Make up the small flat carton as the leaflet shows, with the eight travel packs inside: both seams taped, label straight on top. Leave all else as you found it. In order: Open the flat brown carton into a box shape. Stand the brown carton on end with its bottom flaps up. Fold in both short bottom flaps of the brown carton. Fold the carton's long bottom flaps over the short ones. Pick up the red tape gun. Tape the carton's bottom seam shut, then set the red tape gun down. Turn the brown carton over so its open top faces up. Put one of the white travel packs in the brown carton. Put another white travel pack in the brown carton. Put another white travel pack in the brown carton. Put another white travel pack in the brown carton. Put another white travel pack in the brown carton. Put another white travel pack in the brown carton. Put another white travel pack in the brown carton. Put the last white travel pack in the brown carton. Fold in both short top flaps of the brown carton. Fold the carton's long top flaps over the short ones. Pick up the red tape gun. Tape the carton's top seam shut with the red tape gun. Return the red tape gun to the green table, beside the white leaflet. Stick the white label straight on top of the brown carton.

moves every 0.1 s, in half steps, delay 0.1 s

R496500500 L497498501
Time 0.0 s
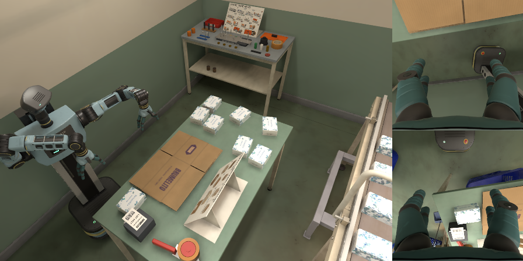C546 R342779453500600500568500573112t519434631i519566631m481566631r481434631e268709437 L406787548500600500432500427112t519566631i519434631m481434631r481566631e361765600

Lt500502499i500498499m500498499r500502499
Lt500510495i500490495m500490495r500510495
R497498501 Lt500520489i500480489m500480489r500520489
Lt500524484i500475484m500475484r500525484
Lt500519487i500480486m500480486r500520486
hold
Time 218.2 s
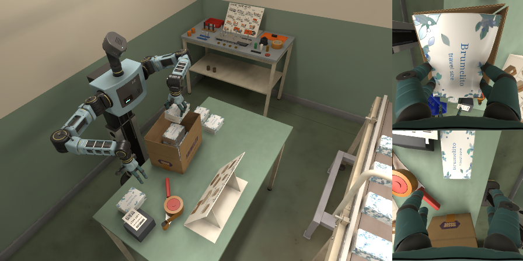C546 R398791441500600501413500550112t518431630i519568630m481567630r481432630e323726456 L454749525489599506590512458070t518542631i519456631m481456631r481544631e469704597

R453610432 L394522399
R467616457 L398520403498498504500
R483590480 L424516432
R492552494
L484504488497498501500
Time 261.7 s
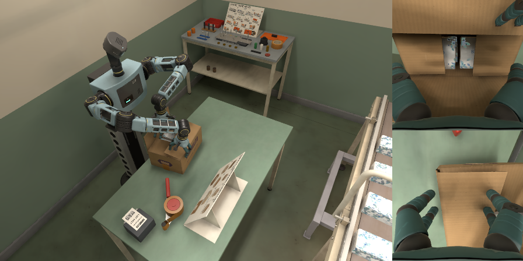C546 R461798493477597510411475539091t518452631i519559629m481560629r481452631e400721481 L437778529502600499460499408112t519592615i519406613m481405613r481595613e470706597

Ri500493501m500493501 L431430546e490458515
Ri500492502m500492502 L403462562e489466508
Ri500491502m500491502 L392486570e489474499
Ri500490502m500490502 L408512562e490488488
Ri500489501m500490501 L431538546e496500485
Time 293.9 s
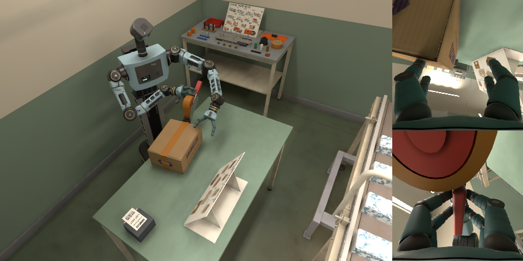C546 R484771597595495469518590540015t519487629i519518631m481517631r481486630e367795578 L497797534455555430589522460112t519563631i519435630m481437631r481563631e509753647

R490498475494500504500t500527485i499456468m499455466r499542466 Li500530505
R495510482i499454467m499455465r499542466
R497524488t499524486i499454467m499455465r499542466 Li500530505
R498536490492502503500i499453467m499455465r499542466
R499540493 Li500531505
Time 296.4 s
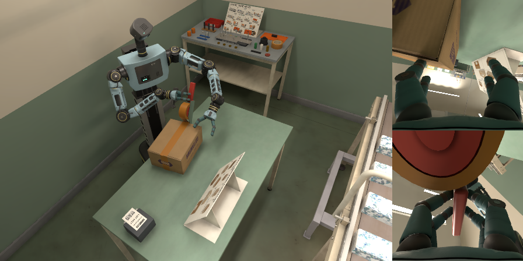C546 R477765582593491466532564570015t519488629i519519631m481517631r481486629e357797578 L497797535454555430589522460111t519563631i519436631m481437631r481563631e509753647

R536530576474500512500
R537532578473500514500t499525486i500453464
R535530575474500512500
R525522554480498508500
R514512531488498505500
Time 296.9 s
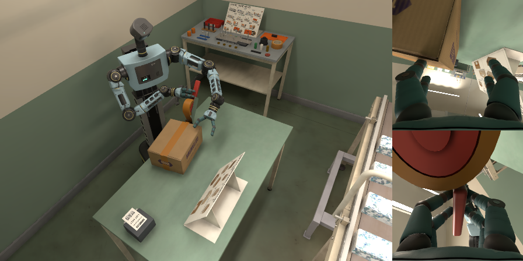C546 R484771598594492467527578557015t519488630i519519631m481517631r481486630e366799584 L497797535454555430589523460110t519563631i519436631m481437631r481563631e509753647

hold
Li500536504
R503500499
hold
R503492499497500501500 L505514498
R504456502494500504500 L507490504
R502414501488500505500 L512462512i500536504
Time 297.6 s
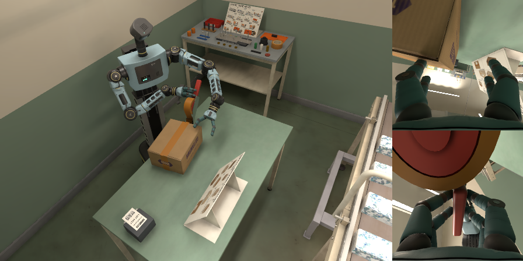C546 R485772600594492468526579556015t519488630i519519631m481517631r481486630e368798585 L497797535454555430589522460110t519563631i519437631m481437631r481563631e510753647

R491392491484496506500 L522434524502502487500
R472394475479492503500 L526412537506504487500i500521501
R445412449475486497500 L533392552512504488500i500490499
R421432421472482493500 L538384563519504489500i500474498
R408446402470480492500 L545382567521506488500i500471496
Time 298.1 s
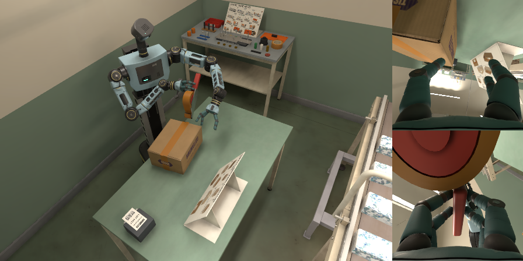C546 R481754595596491473522585548015t519488630i519518631m481517631r481486630e366791572 L503783541458561433590518460083t519563631i519463635m481437631r481563631e514743654

R402454390469478491500 L551382569524506487500i500479496
R404458386469476491500 L557382570526506488500
R402460387469476491500 L553388568525506490500
R401464389469476491500 L536416553519504494500
R395470391470476494500 L517450533
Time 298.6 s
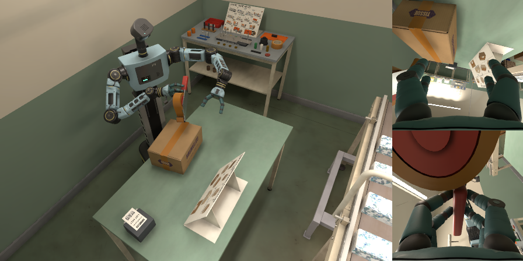C546 R463745573598481491521592534015t519488630i519519631m481517631r481486630e336776557 L514762554460573444590517459109t519563631i519438632m481437631r481563631e515731658

R392486398471476506500 L506478516
R386500404472476520500
R382514409476478531500
R377522411477480538500
R372526411478480540500t499524487i500454464m500455464r500542468
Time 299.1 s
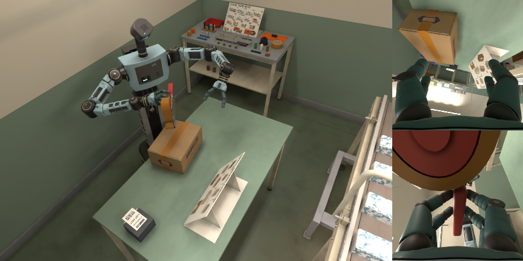C546 R445744557599487509511597521015t519488630i519519631m481517631r481486630e314758558 L516758556461575447590518459109t519563631i519438631m481437631r481563631e515730658

R370530412477480542500
R371532413477480542500
R373536413476480544500i500453463
R374536416476480544500
R376536421478480545500
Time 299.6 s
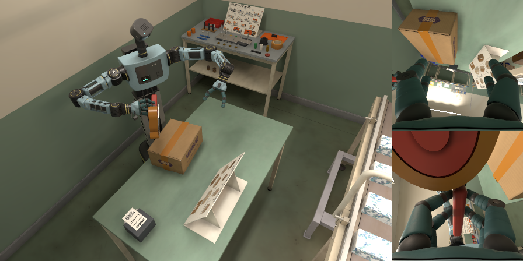C546 R418751539595519524480598504015t519487630i519518631m481517631r481486630e300742566 L515757556461575447590518459109t519563631i519438631m481437631r481563631e515730658

R379536438483486545500
R383536461486494547500
R389538490492504547500
R394538513496512549500
R397540530500518551500
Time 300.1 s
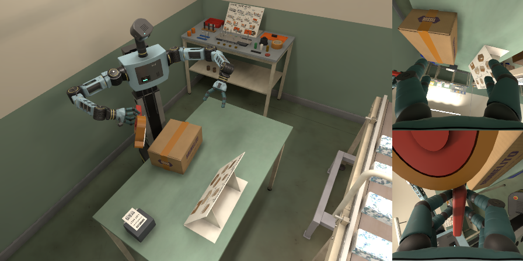C546 R397758529585545527455589494015t519487630i519518631m481517631r481486630e297739569 L515758556461575447590518459109t519563631i519438631m481437631r481563631e515730658

R400540536501520552500
R401540538501520552500
R401540538501520552500
R401540538501520552500
R401540538501520552500
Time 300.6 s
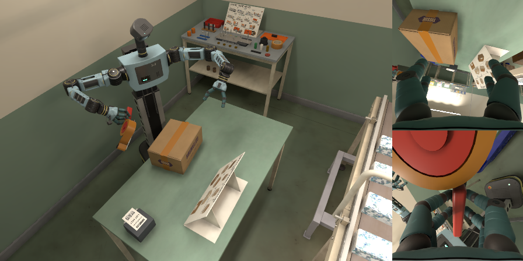C546 R378767535568571519428569502015t519487630i519518631m481517631r481486630e288733582 L515757556461575447590518459109t519563631i519438631m481437631r481563631e515730658

R403540539501520552500e483474554
R403540539501520552500t500526486i500454463r500542469e485474553
R403540539501520552500e489474550
R401540538501520552500e491470549
R401540538501522552500e495468547
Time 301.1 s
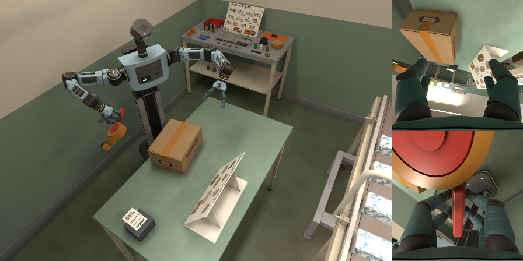C546 R359775543543589513410541514015t519486630i519517630m481516630r481485630e284727593 L515758556461575447590518459109t519563631i519438631m481437631r481563631e515730657

R403540539501522552500e497468543
R403540539500522551500
R408538537500520549500
R430528528499514538500
Rt499528484i500456464m500456466
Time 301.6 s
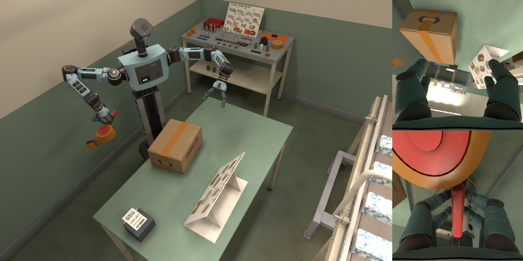C546 R340784550513598511404510527015t519485631i519516630m481516630r481485630e284721603 L515757556461575447590518459109t519563631i519438631m481437631r481563631e515730657

hold
hold
hold
hold
hold
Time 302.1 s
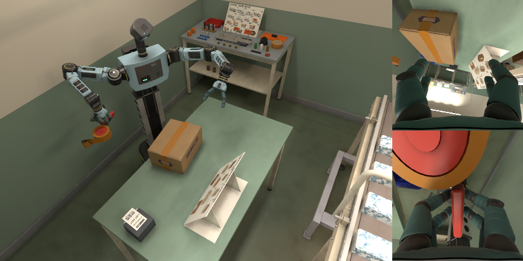C546 R334786552504599512405500530015t518485631i519516630m481516630r481485630e284719604 L515758556461575447590518459109t519563631i519438631m481437631r481563631e515730657

hold
R497498501
R496498498
hold
hold
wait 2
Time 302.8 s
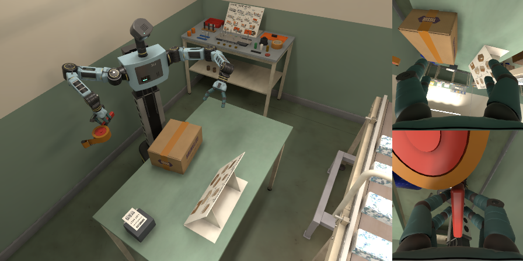C546 R334787551504599512405500530015t518485631i519516630m481516630r481485630e284719604 L515758556461575447590518459109t519563631i519438631m481437631r481563631e515730657

B500499501
B500495505
B501489511
B502482516
B502476521
B503470527
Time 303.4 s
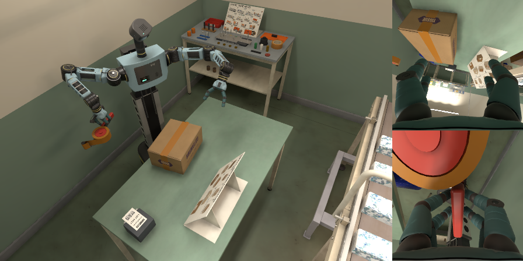C546 R334786546503599512404500527015t518485631i519516630m481516630r481485630e281719594 L515758558463575446591518463109t519563631i519438631m481437631r481563631e509730659

B504465533
B504461537
Rt500529483m500457467 B505456541
B506451545
B506447549
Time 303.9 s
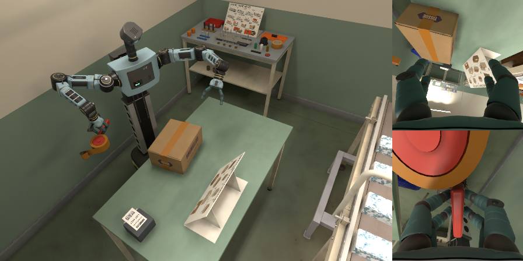C546 R333787529502599512401500515015t518485631i519516630m481516630r481485630e276719572 L512758561469575442595518474109t519563631i519438631m481437631r481563631e495730661

B506444553
B507441556
B508438558
B508436559
B509434561
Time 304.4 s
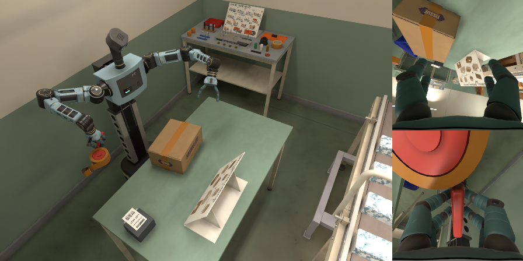C546 R338787496499599512400500493015t519485631i519516630m481516630r481485630e273719521 L505757568483575436598518495109t519563631i519438631m481437631r481563631e464730661

B509433562
B509433563
B509434562
B509434562
B508435561
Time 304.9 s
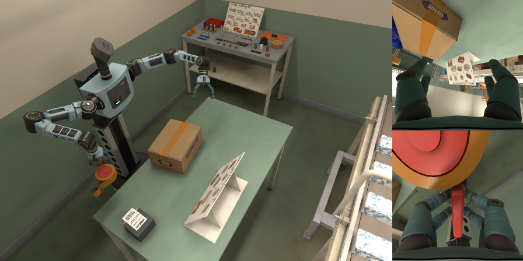C546 R351787463496599512405500470015t519485631i519516630m481516630r481485630e282719473 L497757572498575434597518518109t519563631i519438631m481437631r481563631e435730653

B508437559
R498496504 B508440556
B507442554
B506445551
B506449548
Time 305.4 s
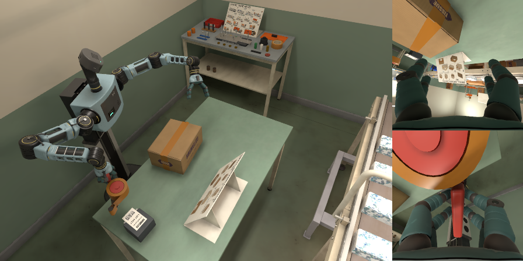C546 R370787437494599511413500450015t519485631i519516630m481516630r481485630e299719432 L489758574512575436591518539109t519563631i519438631m481437631r481563631e412730641

B505453544
B505458539
B504463534
B503468530
B502474525
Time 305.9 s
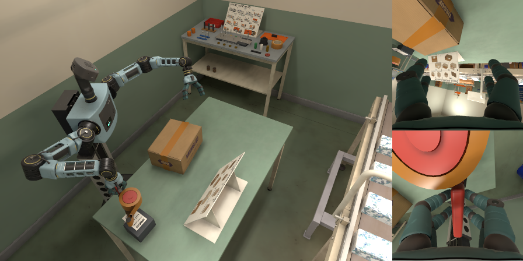C546 R385787422492599510421500439015t519485631i519516630m481516630r481485630e313719411 L483757575521576438584518551109t519563631i519438631m481437631r481563631e399730632

B502480519
B501485513
B501491508
B500496505
Rm501457468 B497496511
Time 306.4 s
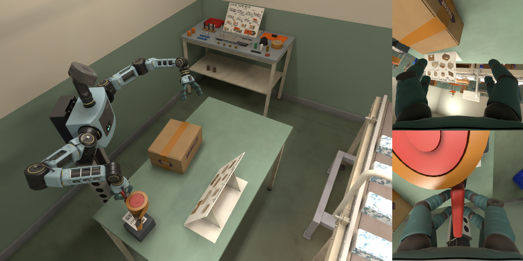C546 R392787416492599509425500434015t519485631i519516630m481516630r481485630e322719400 L481757575525575440581518556109t519563631i519438631m481437631r481563631e393730626

B493490526
B490483542
B487478555
B485475564
B484473569
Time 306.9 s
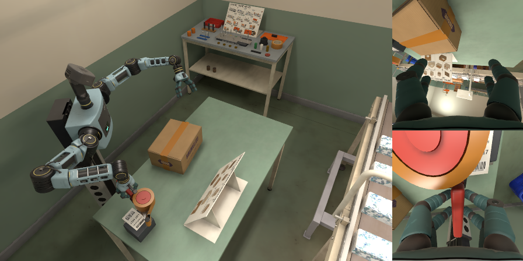C546 R400786419491599508433500425015t519485631i519516630m481516630r481485630e332719394 L469758586532575443574518565109t519563631i519438631m481437631r481563631e376730626

B484472569
B485474565
B487477557
B489482546
B492488531
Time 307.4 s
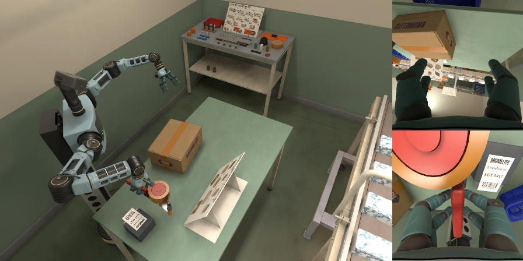C546 R417787424489599506455500411015t519485631i519516630m481516630r481485630e359719383 L440757604546575453554518582109t519563631i519438631m481437631r481563631e338730619

B496495515
hold
hold
hold
hold
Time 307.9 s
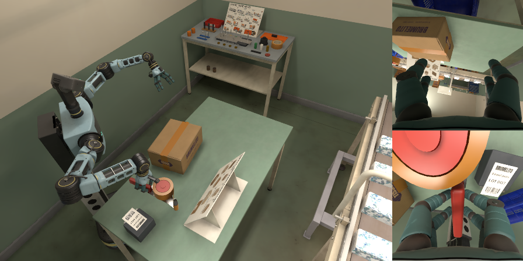C546 R419787427489599505459500409015t519485631i519516630m481516630r481485630e361719383 L435758607548575455551518584109t519563631i519438631m481437631r481563631e335730618

hold
R506502456501500494500
R515508414502500492500
R523512380503500490500
R524512365503500490500t500530482m501457469
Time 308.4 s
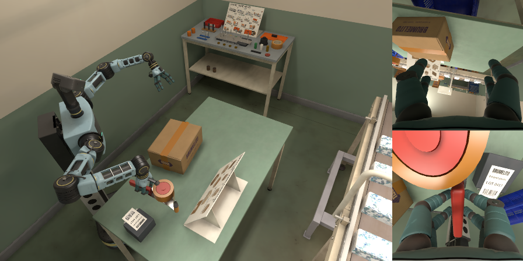C546 R421788419490599506459502409015t519485631i519516630m481516630r481485630e357718383 L435758607548575455551518584109t519563631i519438631m481437631r481563631e335730618

R525512358501500489500
R527510358501502489500e487510498
R533506360e507516495
R541502362496500494500e526520493
R551500369e548522492
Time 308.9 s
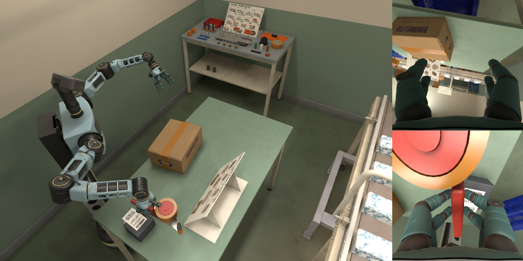C546 R426790395494599509459506409015t519485631i519516630m481516630r481485630e355719383 L435757607548575455551518584109t519563631i519438631m481437631r481563631e335730618

R562502374e568528493
R576506386496500500500
R588514398494498504500
R593524414493498505500
R587538431495498506500
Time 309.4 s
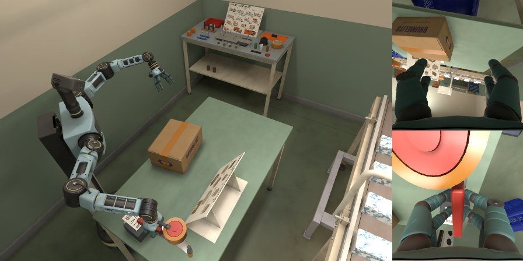C546 R439792370493599508459504409015t519485631i519516630m481516630r481485630e369725382 L435757607548575455551518584109t519563631i519438631m481437631r481563631e335730618

R562558455
R535576475
R507592490496500498500
R490602502
R483602507
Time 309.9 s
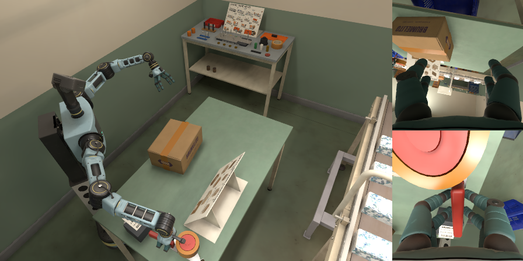C546 R451806360489599506460501409015t519485631i519516630m481516630r481485630e388736386 L436758607548576455551518584109t519563631i519438631m481437631r481563631e334730618

R483594507
R488580505i501456464m501458470
R492562503
R495546502
R495534502
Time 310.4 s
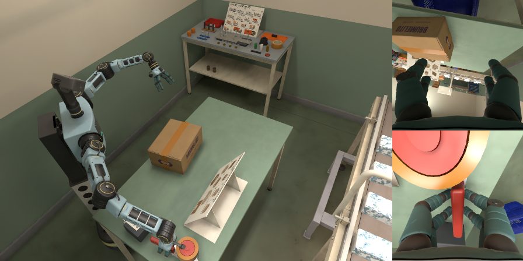C546 R449823361489599506460501408015t519485631i519516630m481516630r481485630e390739387 L435758607548575455551518584109t519563631i519438631m481437631r481563631e334730618

R496520500
R497510501498500499500t500524487i501464476m501466480r501535479
Rt500509497i500486494m500487495r500513495
Rt500499500i500501500m500501500r500499500
Rt500497500i500503500m500503500r500497500
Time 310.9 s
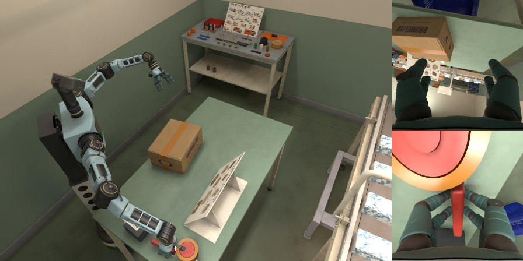C546 R449828361489599505460500409016t519485631i519517630m481516630r481484631e391741388 L435757607548575455551518584109t519563631i519438631m481437631r481563631e334730618

Rt500495500i500504500m500504500r500495500
Rt500485500i500514500m500514500r500486500
hold
Rt500491500i500508500m500508500r500491500
Rt500498500
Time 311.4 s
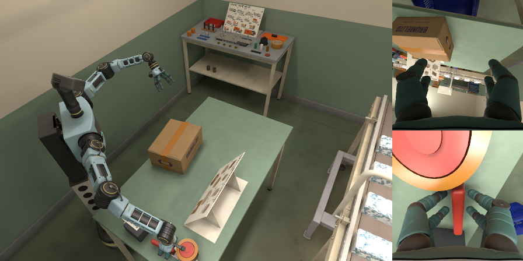C546 R449828361489599505460500409044t519470631i519530631m481530631r481471631e392741388 L435758607548575455551518584109t519563631i519438631m481437631r481563631e335730618

hold
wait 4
R497494501
R497474501
R497450501
R496432503
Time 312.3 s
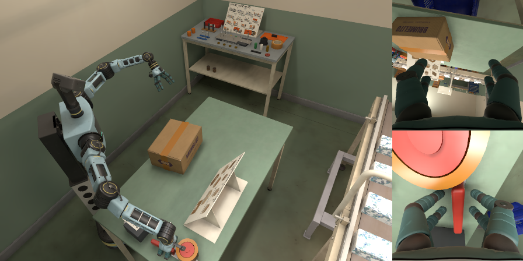C546 R449826361489599505460500409045t519469631i519531631m481531631r481469631e391741388 L435758607548575455551518584109t519563631i519438631m481437631r481563631e335730618

R497428501
R496444503
hold
hold
hold
